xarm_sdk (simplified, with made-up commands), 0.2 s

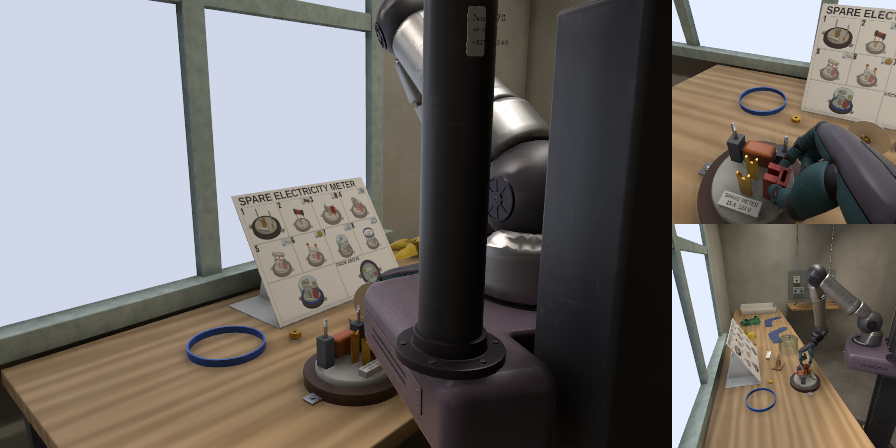R 350 90 84, -22 49 -84, 85 51 7, 9, tips 16 31 124, 15 64 125, 6 45 62, -10 43 56, -22 42 51. Base. Camera -419 323 439, 96 -20 -21, -21 -98 -2
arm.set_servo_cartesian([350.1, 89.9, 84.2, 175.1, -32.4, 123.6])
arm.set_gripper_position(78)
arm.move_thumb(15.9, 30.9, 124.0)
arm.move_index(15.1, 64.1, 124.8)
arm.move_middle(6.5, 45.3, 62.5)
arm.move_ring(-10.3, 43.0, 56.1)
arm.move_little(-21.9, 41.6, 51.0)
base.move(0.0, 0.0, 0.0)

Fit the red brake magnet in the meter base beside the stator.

arm.set_servo_cartesian([350.0, 90.2, 81.5, 175.1, -32.3, 123.6])
arm.set_gripper_position(87)
arm.move_thumb(15.4, 28.8, 124.0)
arm.move_index(15.8, 66.2, 124.8)
arm.move_middle(6.5, 44.5, 63.3)
arm.move_ring(-10.7, 42.5, 55.6)
arm.move_little(-21.5, 41.6, 51.0)
base.move(0.0, -0.1, 0.0)
